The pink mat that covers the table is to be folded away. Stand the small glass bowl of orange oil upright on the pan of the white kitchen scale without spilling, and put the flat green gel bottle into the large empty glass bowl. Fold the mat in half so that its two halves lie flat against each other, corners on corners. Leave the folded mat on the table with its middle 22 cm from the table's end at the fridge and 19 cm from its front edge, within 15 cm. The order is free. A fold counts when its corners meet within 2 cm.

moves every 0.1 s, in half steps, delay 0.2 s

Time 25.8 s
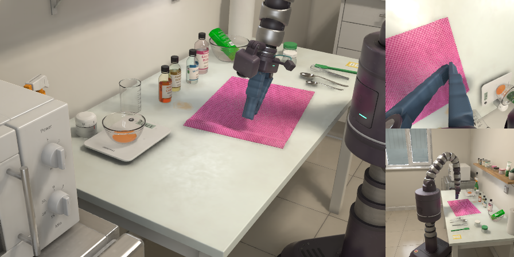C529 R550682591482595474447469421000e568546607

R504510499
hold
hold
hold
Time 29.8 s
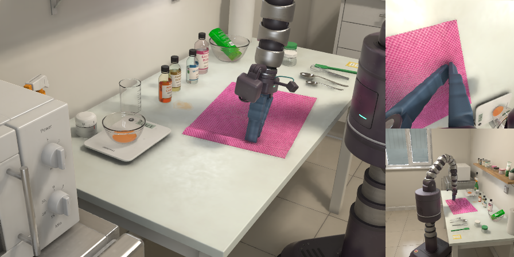C529 R550690574486596476452472417000e563555588

R506496498513486493500
R498496501512490497500e495494512
R492496500512492499500e495496472
R496498501514490496500e495494441
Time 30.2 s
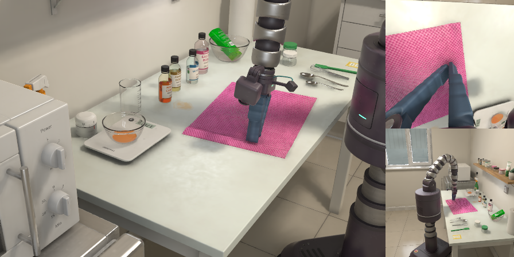C529 R551690574492598482457480412000e561553592

R502498501513490495500
R507500502513490495500
R507502496507494496500
R503502495
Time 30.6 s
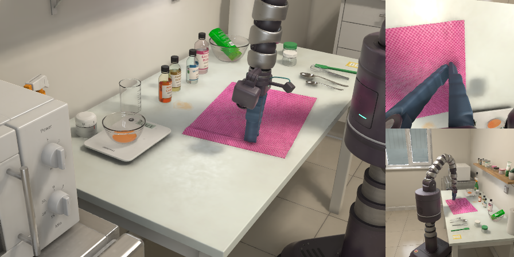C529 R550690574496599490463489408000e561552581

R501502489
R501502481
R499502473
R496502468
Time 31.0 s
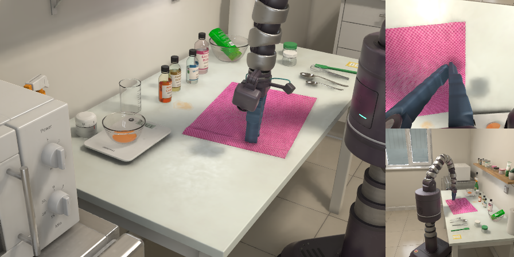C529 R550690573497600493465492407000e562553572

R495502464
R495502464
R495502464
R494502462
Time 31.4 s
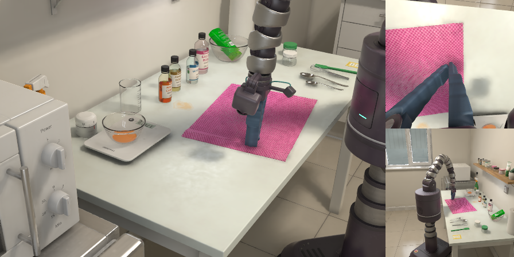C529 R549690567497600493465493407000e564554563

R494502462
R494502462
R494502462
R492502463
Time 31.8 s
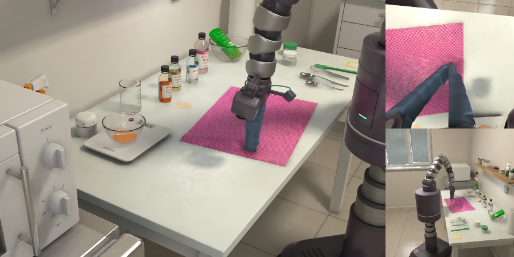C529 R548690561497600493465493407000e566555558

R492502463
R492504461
R493502465
R493502467
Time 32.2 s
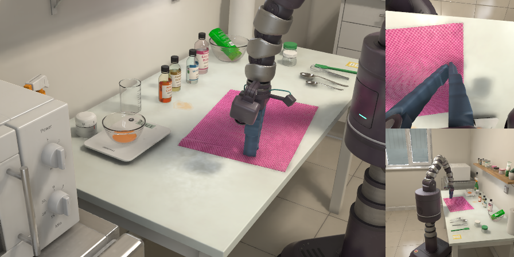C529 R546690554497600493465493407000e568556552

R494504470
R495504472
R494504477
R493504481
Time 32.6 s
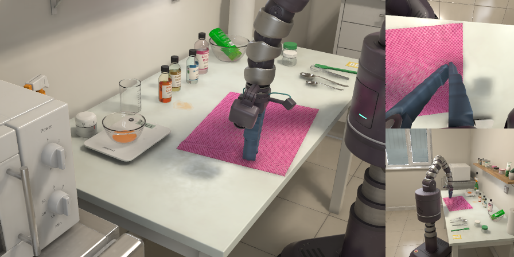C529 R545690548497600493465493407000e570557547

hold
hold
hold
R498502494
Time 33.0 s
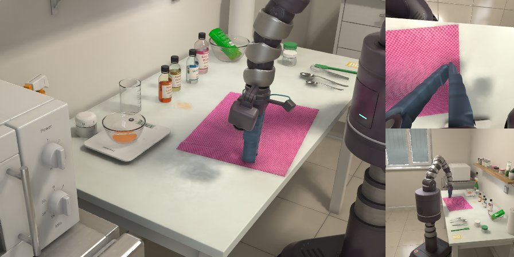C529 R545690547497600493465492407000e571557546

R499502490
R499502482
R499504473
R500504467
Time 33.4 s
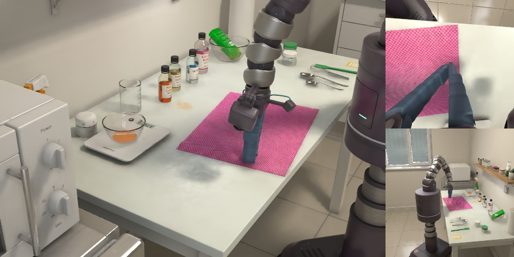C529 R545690546497600493465492407000e571557546

R498504461
R496504460
R501498502500500500500
hold
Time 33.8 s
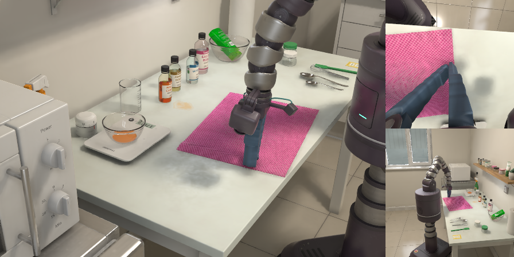C529 R544690541497600493465492407000e573558542

hold
R502498501
hold
R503496503
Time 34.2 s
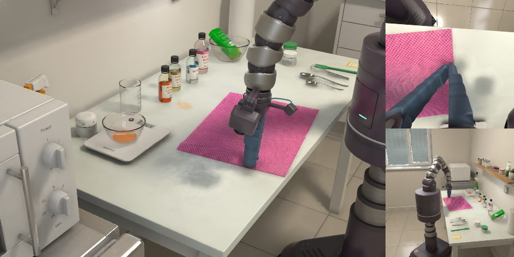C529 R544690541497600493465493406000e573558542

R506486515500498500500
R510476530500496500500
R518478553500494500500
R524490570500492500500
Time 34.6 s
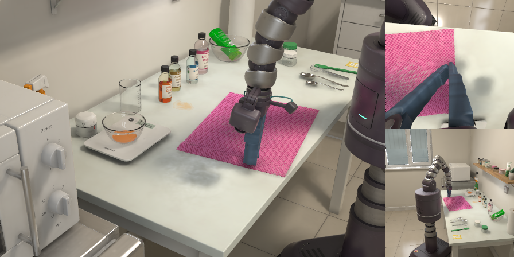C529 R545689543497600493466493406000e573556543

R523504566502492499500
R515512544
R508512523
R506510509
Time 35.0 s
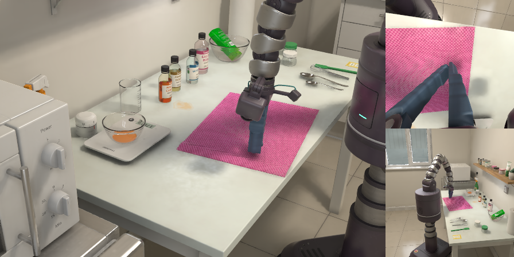C529 R550689557498600493471492405000e567552555

R505506503
R502504501
R501500498
R500500494
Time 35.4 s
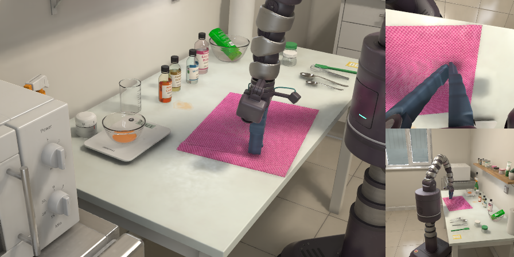C529 R550690558498600493471493404000e566554556

R497500488
R495500483
R494500479
R492500475
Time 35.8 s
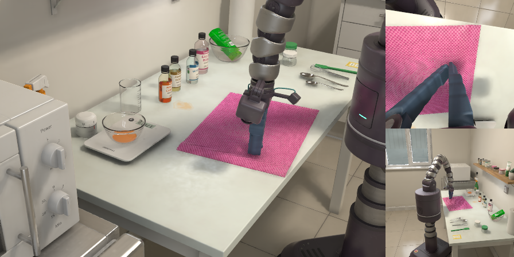C529 R550690556498600494471494404000e567554554

R491500473498502501500
R490500476
R490500478498502501500
R492500477498504501500
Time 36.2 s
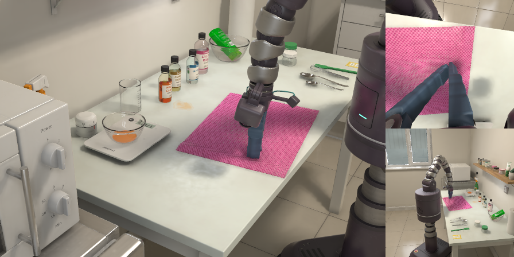C529 R548690552498600494471494405000e569555550

R493502475
R493500473
R491500473498502501500
R490500476
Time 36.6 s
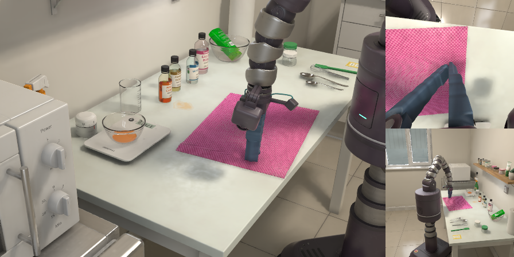C529 R547690547498600494469494405000e570556546

R490500478
R492502477498502501500
R492502475
R492502475499502502500
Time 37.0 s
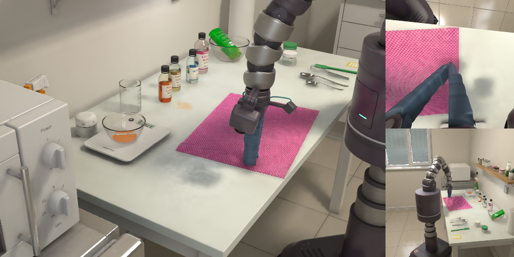C529 R544690542498600494467494406000e572558543

R492502475
R493502475498502501500
R492502475498502501500
R492500475
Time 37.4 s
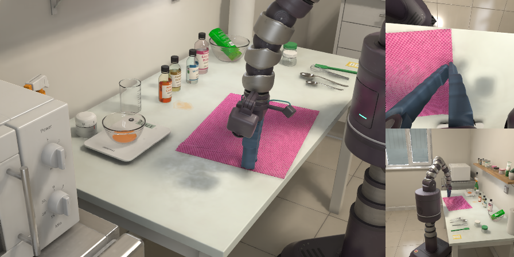C529 R543690538498600494467494406000e573558541

R489500474499502502500
R489500474
R491498480
R493496479498502501500
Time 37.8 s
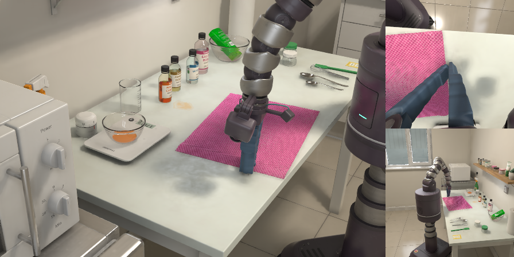C529 R541691532498600494465494406000e573560539

R493496481498502501500
R493496479
R493496479498502501500
R493498481
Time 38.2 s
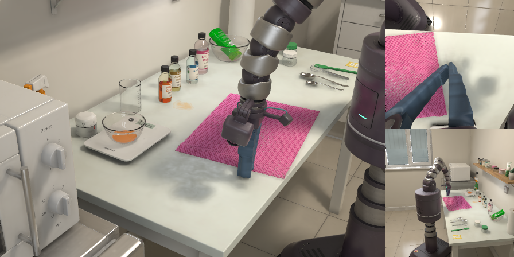C529 R539691528497600494464494407000e573561538

R495498483
R495498481498502501500
R492496477
R492496477
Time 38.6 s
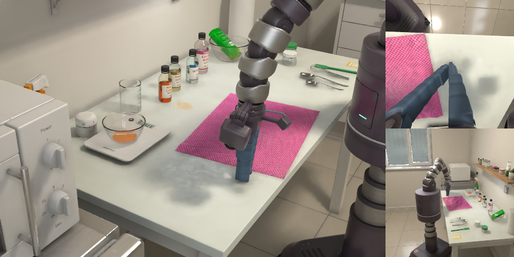C529 R538691523498600494463494407000e572562538

R493496481
R494496485500502500500
R495496489
R496498491
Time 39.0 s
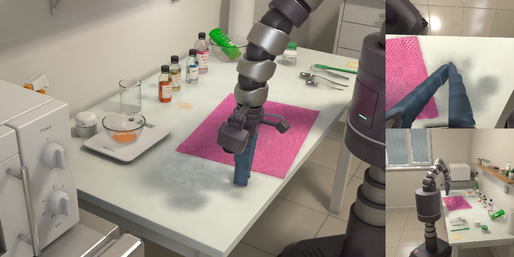C529 R536691519498600494463493408000e570563537

R498498494
hold
hold
R508480516498500501500
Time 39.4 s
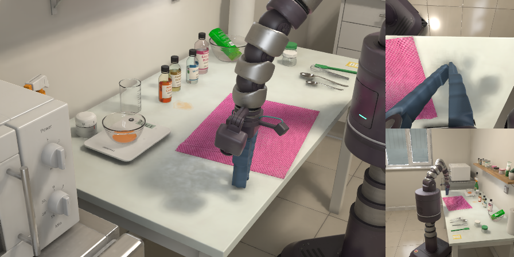C529 R535691517498600494462494408000e569564537

R515464535496500501500
R523468558493498504500
R529482573489496505500
R534490584488496503500
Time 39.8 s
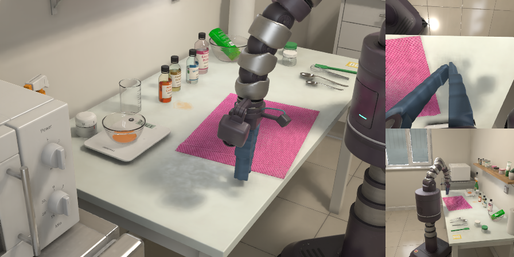C529 R537686522497600491462491408000e572560537

R532492583489496505500e503484543
R532496585489494505500
R531498589489494505500
R535506586490496503500
